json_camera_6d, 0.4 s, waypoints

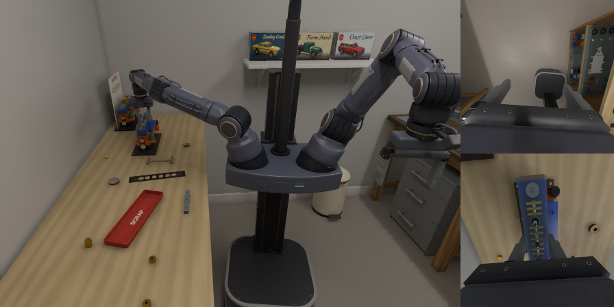R -459 -185 1507, -1 88 47, 99 -5 10, 44. L 425 65 685, -1 88 47, -100 -4 6, 110. Base. Camera 697, 1 -88 -47
{"right": {"position": [-0.459, -0.185, 1.507], "rotation": [-0.110, -0.469, 0.876, 0.994, -0.047, 0.100], "gripper": 0.044}, "left": {"position": [0.425, 0.065, 0.685], "rotation": [-0.068, 0.468, -0.881, -0.998, -0.038, 0.057], "gripper": 0.110}, "base": [0.000, 0.000, 0.000]}

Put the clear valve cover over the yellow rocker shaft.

{"right": {"position": [-0.460, -0.184, 1.507], "rotation": [-0.110, -0.468, 0.877, 0.994, -0.048, 0.099], "gripper": 0.059}, "left": {"position": [0.425, 0.065, 0.685], "rotation": [-0.068, 0.468, -0.881, -0.998, -0.038, 0.057], "gripper": 0.110}, "base": [0.000, 0.000, 0.000]}
